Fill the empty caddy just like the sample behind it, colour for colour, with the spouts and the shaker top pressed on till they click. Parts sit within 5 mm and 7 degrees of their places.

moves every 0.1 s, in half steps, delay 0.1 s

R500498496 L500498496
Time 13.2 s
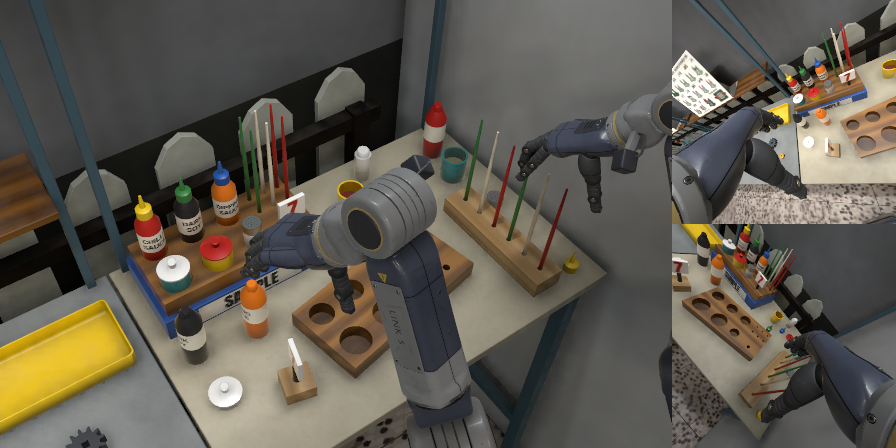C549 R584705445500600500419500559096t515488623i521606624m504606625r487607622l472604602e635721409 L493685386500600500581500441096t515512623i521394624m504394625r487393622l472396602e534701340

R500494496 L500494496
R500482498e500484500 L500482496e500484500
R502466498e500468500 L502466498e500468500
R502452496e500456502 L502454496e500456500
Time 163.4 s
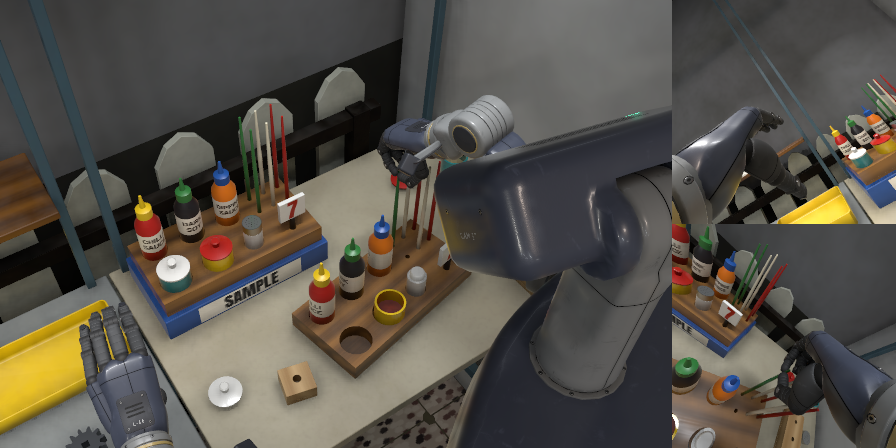C549 R526722467494599510438489577000t517536606i519552608m507544572r490540564l479539558e596719404 L437710376465550579520587454096t515512623i521394624m504394625r487393622l472396602e510732271

R502498498i500499500
R504498496t500501500i500499500
R504496496t500498500i500502500
R502492496t500497500i500503500
R500480498t500495501i499504499
R500468498t500492502i499511500m500500501
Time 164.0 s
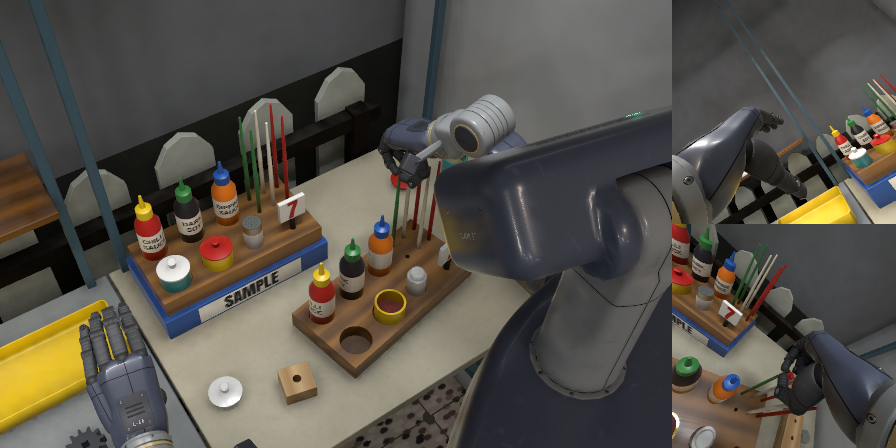C549 R527721467494599510438488577000t517534606i519554608m507544572r490540564l479539558e596719405 L437710376465550579520587454096t515512623i521394624m504394625r487393622l472396602e510732271

R500462500498502500500t500493501i499511500r500500501l500500501
R502460508498506498500t500497499i499509500m500500502r500500502
R507464520496510496500
R510470529494514496500l501500501
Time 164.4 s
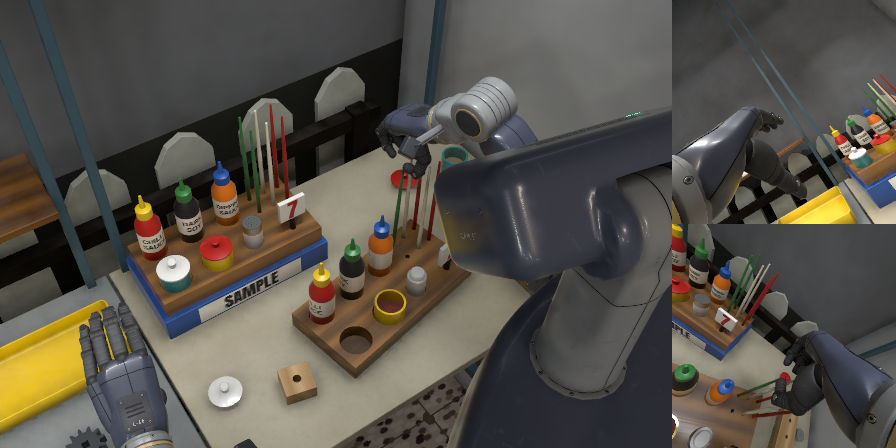C549 R527713469495600509440490579012t517528607i518565608m507543573r490540565l478539559e596713413 L437710376465550579520587454096t515512623i521394624m504394625r487393622l472396602e510732271

R512476531494516496500
R512482525494516496500e500470534
R509498513496514496500
R504512504498508496500
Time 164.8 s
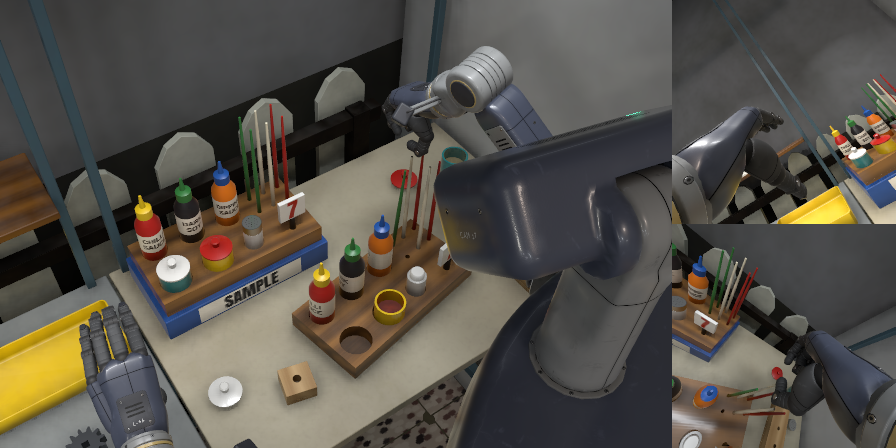C549 R529709475498600504449496586011t517528606i518566607m507544574r490540566l479539559e596707420 L437710376465550579520587454096t515512623i521394624m504394625r487393622l472396602e510732271

R502512498
R500502496500500500500
R500498496
hold
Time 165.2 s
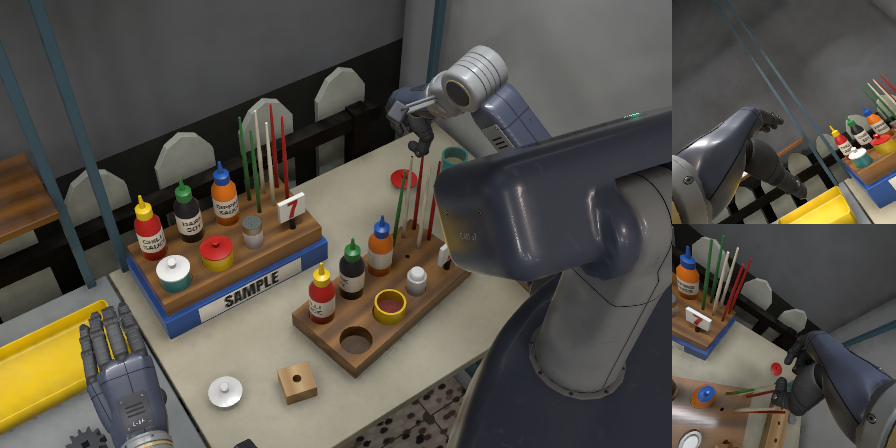C549 R530711475499600503451497587011t517528606i518566607m507544574r490540566l479539559e596708419 L437710376465550579520587454096t515512623i521394624m504394625r487393622l472396602e510732271

hold
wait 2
R501496480502500504500
R500494462506500508500
R499490456509502509500
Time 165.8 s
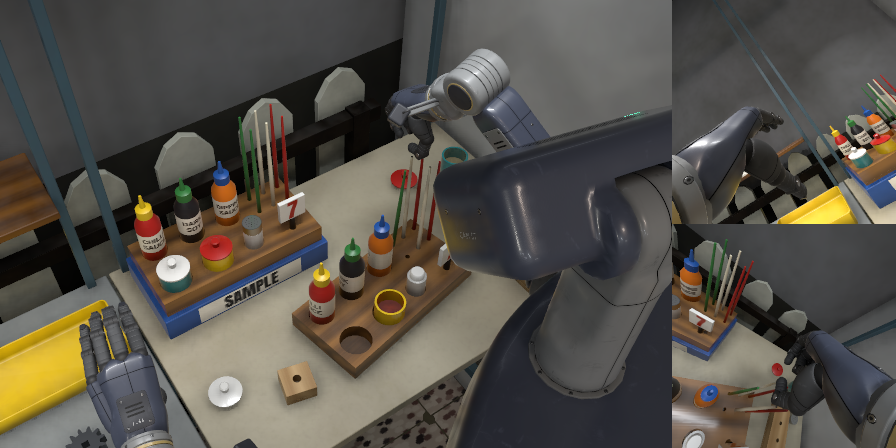C549 R529710472497600505451494587011t517528606i518566607m507544574r490540566l479539559e596711416 L437710376465550579520587454096t515512623i521394624m504394625r487393622l472396602e510732271

R500486460509502509500
R500496472508500505500
R499510484506500504500
hold
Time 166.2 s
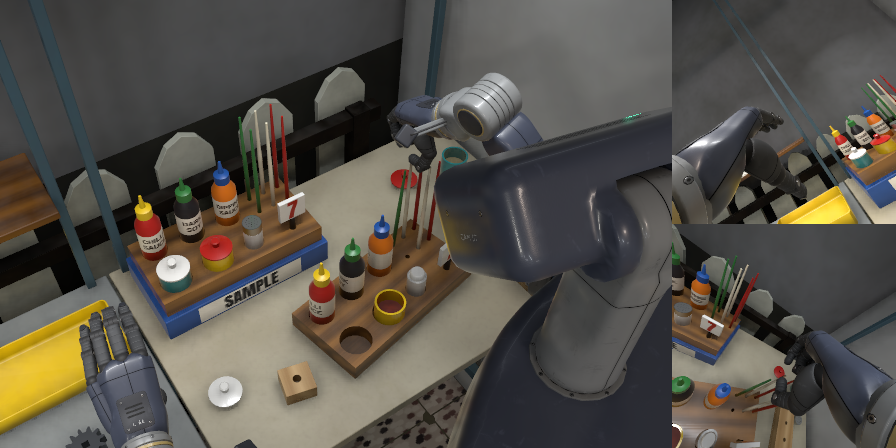C549 R529710466492599511453486587012t517528606i518566607m507544574r490540566l479539559e596716410 L437710376465550579520587454096t515512623i521394624m504394625r487393622l472396602e510732271

hold
hold
hold
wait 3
R500510498500498502500t500505500i500495500
